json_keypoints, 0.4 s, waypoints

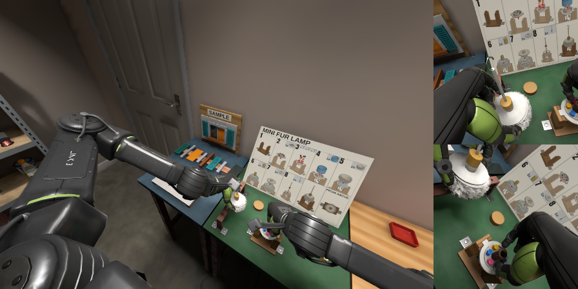R 393 -10 110, -1 -1 -100, 93 36 -1, 14, tips 15 26 124, 15 67 126, 6 44 74, -10 40 66, -21 39 59. L 406 124 153, 4 -41 -91, -100 -8 -1, 32, tips 15 -13 124, 15 -77 125, 6 -44 64, -10 -42 57, -21 -41 52. Base. Camera 100 41 633, 71 36 -61, 46 -89 0
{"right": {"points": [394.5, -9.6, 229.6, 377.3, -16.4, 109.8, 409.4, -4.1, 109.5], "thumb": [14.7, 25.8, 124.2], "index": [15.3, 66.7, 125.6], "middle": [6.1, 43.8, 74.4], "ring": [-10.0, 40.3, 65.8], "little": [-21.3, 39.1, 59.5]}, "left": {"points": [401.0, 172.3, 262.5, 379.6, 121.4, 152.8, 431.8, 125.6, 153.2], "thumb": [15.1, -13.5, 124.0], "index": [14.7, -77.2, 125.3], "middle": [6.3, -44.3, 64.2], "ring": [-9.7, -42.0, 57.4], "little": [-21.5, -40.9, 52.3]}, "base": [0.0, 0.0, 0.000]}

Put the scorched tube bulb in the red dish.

{"right": {"points": [394.8, -9.8, 227.0, 379.6, -15.4, 107.2, 407.7, -4.7, 106.9], "thumb": [14.7, 30.8, 124.2], "index": [15.3, 60.7, 125.6], "middle": [6.0, 43.7, 74.4], "ring": [-10.0, 40.3, 65.9], "little": [-20.7, 39.1, 59.8]}, "left": {"points": [401.0, 172.1, 262.8, 387.3, 121.9, 153.1, 424.0, 124.9, 153.4], "thumb": [15.3, -20.6, 123.3], "index": [15.5, -69.9, 124.5], "middle": [6.3, -44.3, 64.6], "ring": [-10.6, -41.8, 57.7], "little": [-21.1, -40.5, 52.6]}}
